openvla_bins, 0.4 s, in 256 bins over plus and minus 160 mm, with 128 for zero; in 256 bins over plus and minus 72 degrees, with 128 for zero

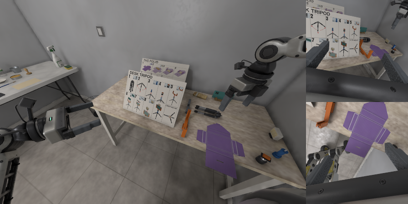R 337 14 421, 0 75 66, 97 -16 18, 110. L -219 40 371, 81 -29 52, 59 48 -65, 110. Base. Head -14 41. Camera 1338, 0 -75 -66

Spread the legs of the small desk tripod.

129 128 128 128 128 128 255 129 127 128 128 128 128 255 133 128 134 128 128
